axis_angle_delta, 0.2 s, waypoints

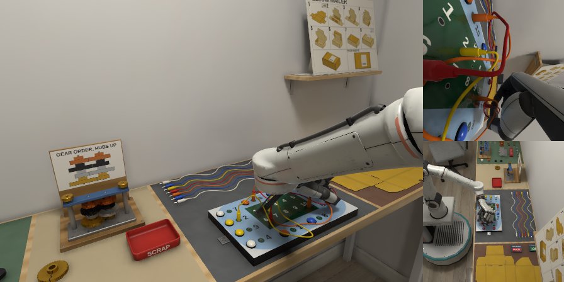R 481 -270 51, -35 -75 -57, 86 -50 13, 0, tips 23 55 154, 26 76 156, 9 62 98, -14 57 87, -30 57 78. Base. Camera 91 312 419, 84 -45 -31, -48 -88 -3

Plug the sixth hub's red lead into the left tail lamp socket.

position: -0.2 -0.1 -0.8; rotation: 0.07 0.98 0.19 0.2; gripper: 0.0; thumb: 0.2 1.0 -0.4; index: 0.2 -1.1 -0.6; middle: 0.0 0.0 -0.4; ring: 0.0 0.1 -0.4; little: 0.0 0.1 -0.3
base: 0.0 0.0 0.0
